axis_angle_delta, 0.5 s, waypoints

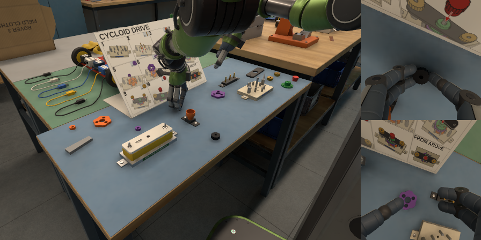R 391 -317 131, 45 -14 -88, 21 -94 25, 49, tips 0 -34 131, 12 33 132, -12 33 132. L 447 -129 17, 0 5 -100, 13 -99 -5, 18, tips 0 20 145, 12 -16 146, -12 -15 147. Base. Camera 27 474 449, 47 -68 -56, -83 -56 0

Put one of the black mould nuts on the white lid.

right position: 0.1 0.0 0.0; gripper: 4.9; thumb: 0.0 0.0 0.0; index: 0.0 0.1 0.0; middle: 0.0 0.1 0.0
left position: 0.0 0.0 1.6; rotation: 1.00 0.00 -0.01 0.1; gripper: 0.3; thumb: 0.0 -1.2 -0.4; index: 0.0 0.9 -0.3; middle: 0.0 1.1 -0.4
base: 0.0 0.0 0.0
